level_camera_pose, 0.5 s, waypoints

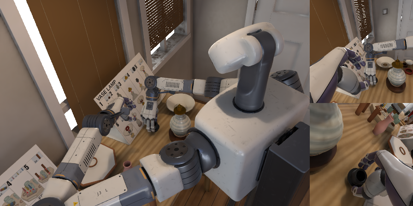R -96 1026 956, 0 100 0, -28 0 -96, 52, tips 15 13 124, 24 81 125, 6 80 126, -10 40 66, -21 39 59. L -153 734 756, 46 81 36, 14 33 -93, 36, tips 15 -21 124, 24 -73 126, 6 -72 125, -10 -40 66, -21 -39 60. Base. Camera 1066, -6 67 74, 100 9 0
R476757489500600500472500404052t500500500i500500500m500500500r500500500l500500500 L462684439546581536514533407036t500500500i500500500m500500500r500500500l500500500 B500500500

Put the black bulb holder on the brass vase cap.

R476757489500600500471500404033t500508501i500490500m500488500r500501499 L462684439546581536514533407037t500501500r500500499
